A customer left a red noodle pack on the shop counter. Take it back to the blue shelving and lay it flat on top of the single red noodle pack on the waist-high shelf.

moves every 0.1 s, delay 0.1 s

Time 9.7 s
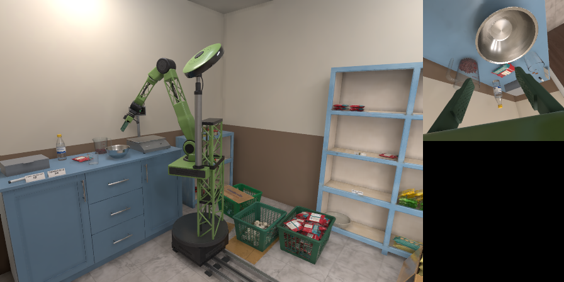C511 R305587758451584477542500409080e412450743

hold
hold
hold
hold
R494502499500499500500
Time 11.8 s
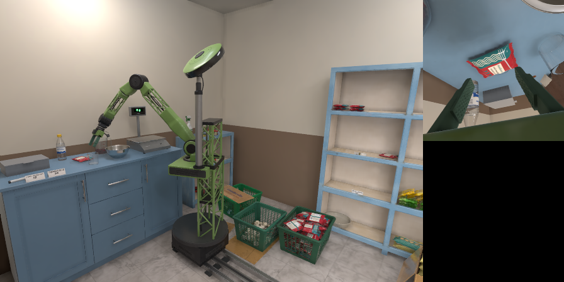C511 R250615730464585461573500432080e355482740

hold
hold
R497502497
R493505493
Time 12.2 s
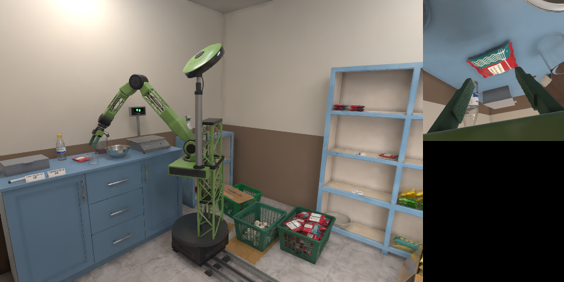C511 R249615730464585461573500432080e355482740

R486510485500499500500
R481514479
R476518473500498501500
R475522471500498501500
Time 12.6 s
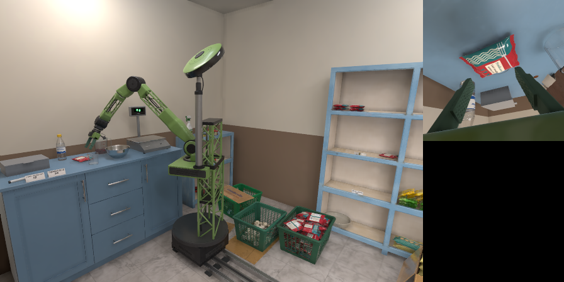C511 R243620722465585461574500433080e350486738

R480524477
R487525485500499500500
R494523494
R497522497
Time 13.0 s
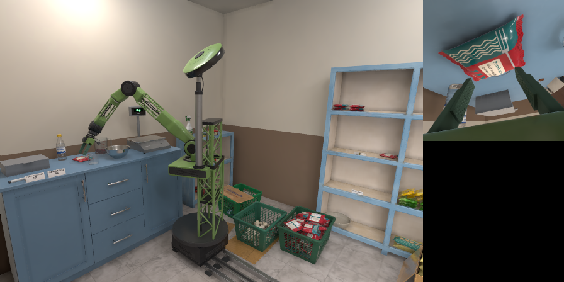C511 R235631714465585460575500434080e340495733

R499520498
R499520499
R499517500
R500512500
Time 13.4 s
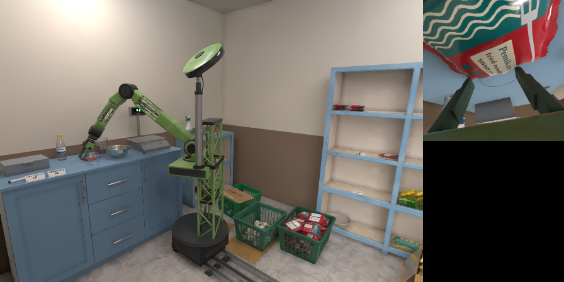C511 R235639713465585460575500434080e336500732

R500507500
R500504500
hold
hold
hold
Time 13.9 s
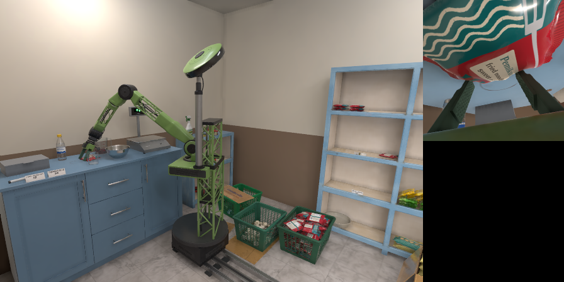C511 R235641713465585460575500434080e334502733

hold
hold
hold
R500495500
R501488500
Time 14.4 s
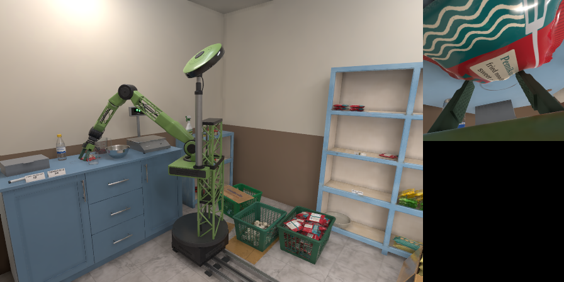C511 R235641713465585460575501434080e334502733

R501477500
R503472501500498499500
R509475506501493499500
R515484512502489499500
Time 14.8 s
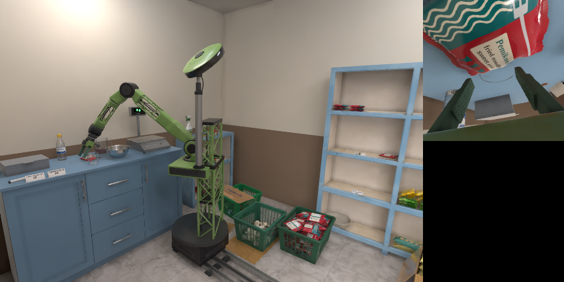C511 R235633713466585460576500435080e338497732

R520494515503485498500
R522501516504484497500
R517511512503487498500
R511519508501492499500
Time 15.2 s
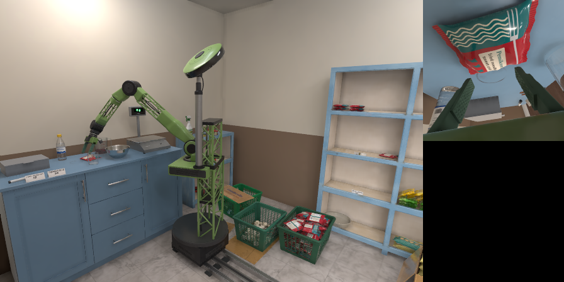C511 R242629718474587458586501449080e341494736

R505523504501496499500
R502521501
R500519499
R500515500
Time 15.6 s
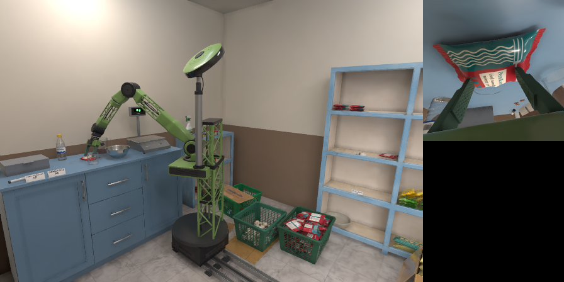C511 R246638721480588458591500458080e338498738

R500510500
hold
R500504500
R500503500500500500500
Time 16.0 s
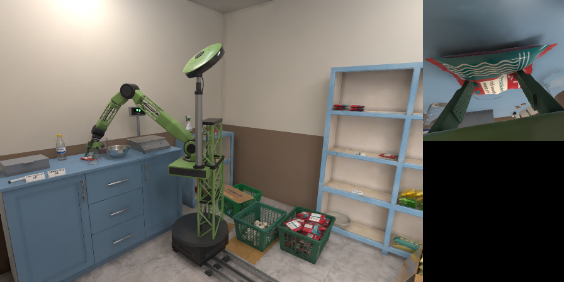C511 R246641721480588457591500458079e336500738

hold
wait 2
R500503500500500500490
R500503500500500500490
R500503499500501500490
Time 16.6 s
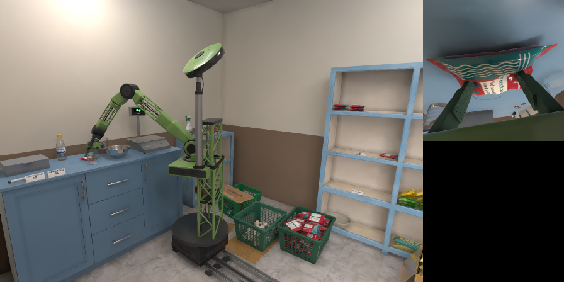C511 R246641721481588457591500459078e336500739

R500502499500501500490
R500502500500500500490
R499502500500500500490
R499501500500500500490
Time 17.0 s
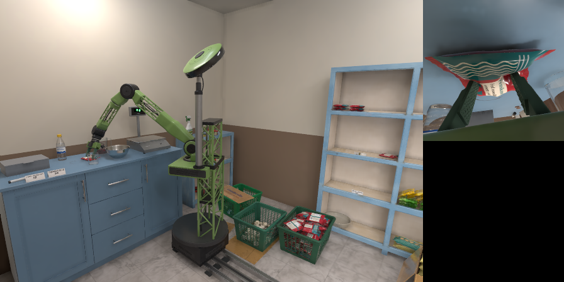C511 R246642721480588457591500458061e336501739

R500501500501500500490
R500500500501500500490
R500500500500500500490
R500500500500500500490
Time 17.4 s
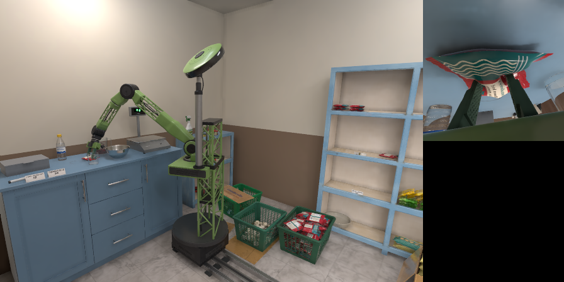C511 R246642721481588458591500458043e336501738

R500500500500500500490
R500500500500500500490
R500500500500500500490
R500500500500500500490
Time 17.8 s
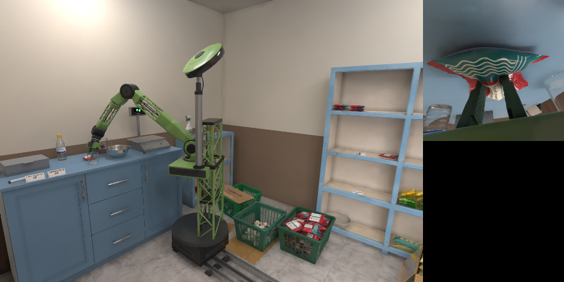C511 R246642721481588457591500459028e336501738

R500500500500500500490
R499500500500500500490
hold
R500500500
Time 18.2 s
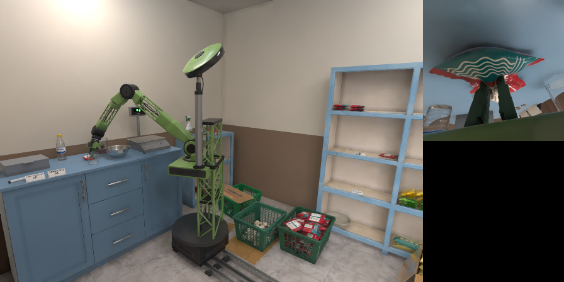C511 R246642721481588457591500459014e336501738

hold
R500500500500500500496
R500500500
hold
